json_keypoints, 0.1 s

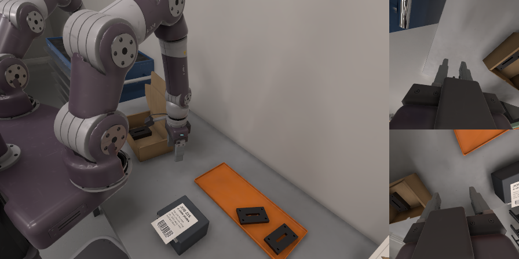R 357 -175 141, 0 1 -100, -56 -83 -1, 72. L 480 356 162, -3 -1 -100, 1 -100 1, 30. Base. Camera -141 -523 683, 71 39 -59, 54 -83 9
{"right": {"points": [356.2, -176.1, 261.1, 382.2, -137.3, 141.5, 331.1, -213.3, 140.8]}, "left": {"points": [483.4, 356.3, 281.5, 480.2, 330.7, 161.7, 479.8, 380.3, 161.4]}, "base": [0.0, 0.0, 0.000]}

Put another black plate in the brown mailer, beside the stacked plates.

{"right": {"points": [351.0, -228.1, 257.5, 377.9, -191.9, 137.2, 323.5, -265.7, 137.8]}, "left": {"points": [483.5, 356.0, 281.5, 480.3, 330.5, 161.7, 479.9, 380.1, 161.5]}}
